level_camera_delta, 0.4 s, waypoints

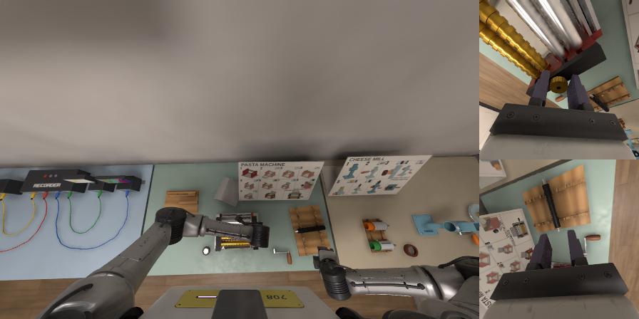R 351 771 -128, 28 92 27, 2 28 -96, 30. L 75 838 -49, 0 100 0, 74 0 68, 33. Base. Head 0 69. Camera 1876, 0 93 36, 100 0 0

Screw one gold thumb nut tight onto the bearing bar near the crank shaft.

R500500500501499501500 L500500499500393500500 B500500501 E501500
